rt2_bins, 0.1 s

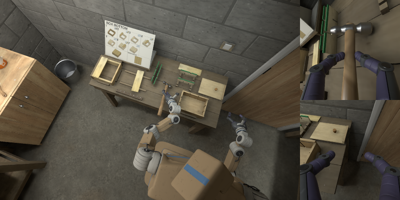R 514 -213 206, 81 12 -57, 14 -99 0, 59, tips 0 -38 146, 0 38 147. L 570 312 57, 67 48 -57, -1 -76 -65, 16, tips 0 16 145, 0 -16 146. Base. Camera 52 248 1385, 29 12 -95, 34 -94 -1

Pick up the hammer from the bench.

0 128 128 128 128 128 128 136 128 128 128 128 128 128 128 127 132 140 126 124 253 128 128 128 128 128 128 128 128 128
